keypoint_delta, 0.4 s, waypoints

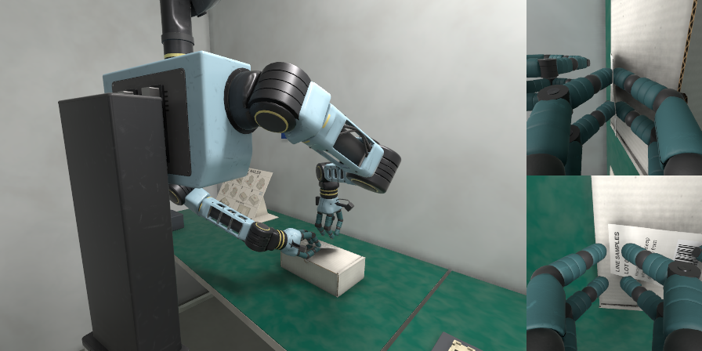R 231 378 893, 7 100 5, -74 8 -67, 13, tips 18 -15 132, 19 14 131, -19 14 131, -19 -14 131. L 162 401 838, 82 35 45, -27 93 -24, 0, tips 19 4 131, 19 -7 131, -19 -4 130, -19 7 130. Base. Camera 1337, 0 19 98, 100 2 0

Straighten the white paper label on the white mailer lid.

R494543502498500498505500504t500499500i500500500m500500500r500500500 L500500500500500500500500500t500489494i500519489m500512494r500479487 B500500500
